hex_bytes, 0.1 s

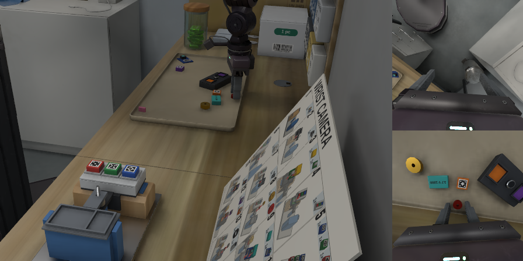R 133 479 1144, 0 100 0, -7 0 100, 35. L -326 276 1736, 0 100 0, -48 0 88, 110. Base. Camera 1251, 2 47 88, 100 -3 0

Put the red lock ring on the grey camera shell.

801801808800800800D93800800800800800800000800800800
